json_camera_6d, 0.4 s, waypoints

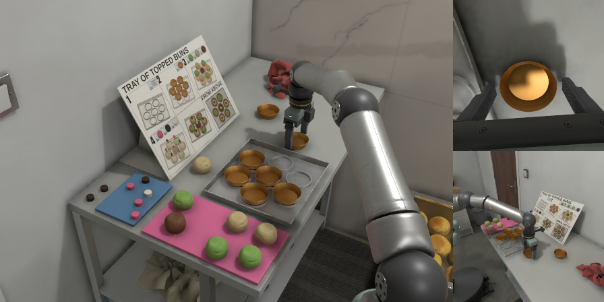R 222 -43 1476, 0 81 59, 57 -48 66, 94. Base. Camera 863, 0 -81 -59
{"arm": {"position": [0.222, -0.043, 1.476], "rotation": [-0.823, -0.334, 0.460, 0.569, -0.485, 0.665], "gripper": 0.094}, "base": [0.000, 0.000, 0.000]}

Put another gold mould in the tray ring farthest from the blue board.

{"arm": {"position": [0.222, -0.042, 1.477], "rotation": [-0.821, -0.343, 0.456, 0.570, -0.483, 0.664], "gripper": 0.074}, "base": [0.000, 0.000, 0.000]}
